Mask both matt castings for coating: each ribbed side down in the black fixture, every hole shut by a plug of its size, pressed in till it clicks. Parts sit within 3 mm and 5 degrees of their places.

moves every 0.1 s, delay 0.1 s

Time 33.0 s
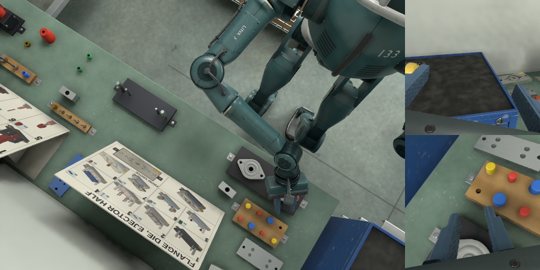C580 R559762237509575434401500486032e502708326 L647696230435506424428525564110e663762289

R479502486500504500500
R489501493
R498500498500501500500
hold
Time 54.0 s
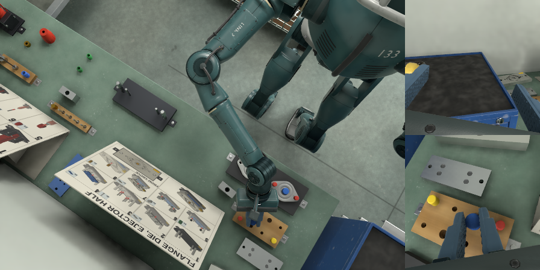C580 R537761230499576435400500501018e500706328 L647696230435506424428525564110e663762289

R501503555500501500500e474500533
R501504558500502500500e476503535
R502504556e480504534
R502503549501501500500e484502530
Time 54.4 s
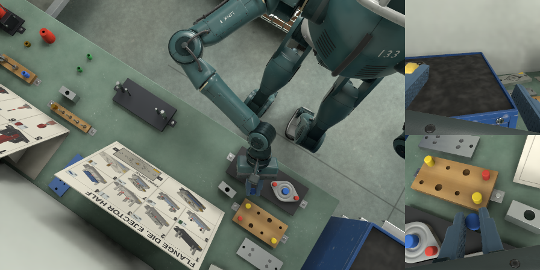C580 R538761254498575434400500503018e489705342 L647696230435506424428525564110e663763289

R501503537
R501503525501501500500
R500502512
R500501504
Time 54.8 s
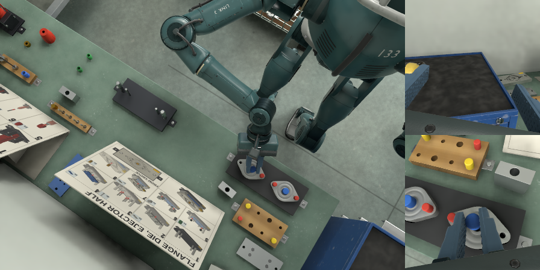C580 R538762268497576435400500504018e484706352 L647696230435506424428525564110e663762289

hold
hold
R500505499
R500509499
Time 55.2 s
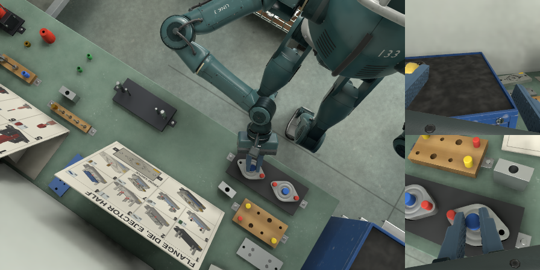C580 R538762269497576435400500504018e483707353 L647696230435506424428525564110e663762289

R500510499
R500509500
R500508500
R500508500
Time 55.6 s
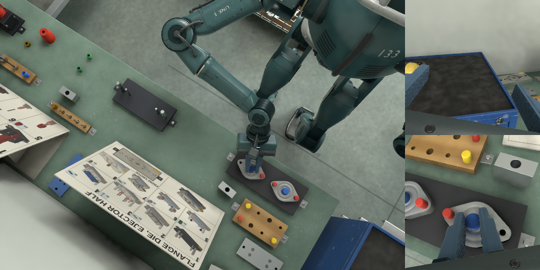C580 R538765268497576435400500504018e484709352 L647696230435506424428525564110e663762289

R500507500
R500507500
hold
hold
